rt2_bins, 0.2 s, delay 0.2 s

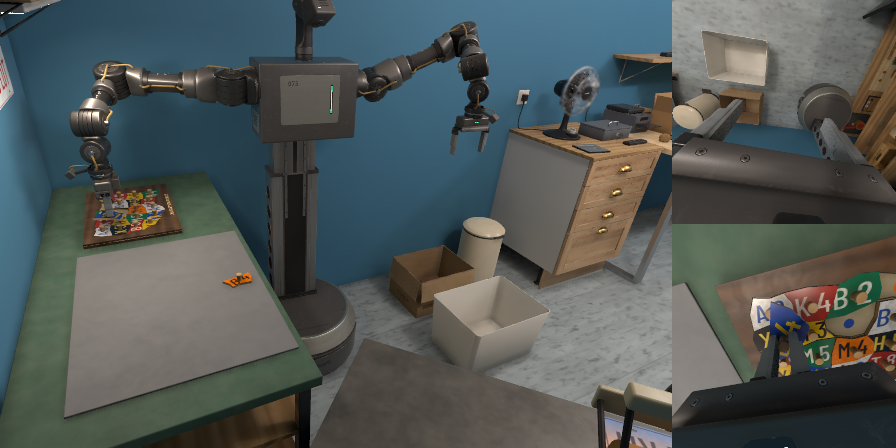R 173 -687 78, 0 0 -100, -100 -8 0, 15. L 360 522 257, 0 0 -100, 0 -100 0, 110. Base. Camera 1589 -472 718, -82 33 -46, 35 93 4

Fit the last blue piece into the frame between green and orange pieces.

0 106 131 128 129 129 79 233 128 128 128 128 128 128 0 128 128 128
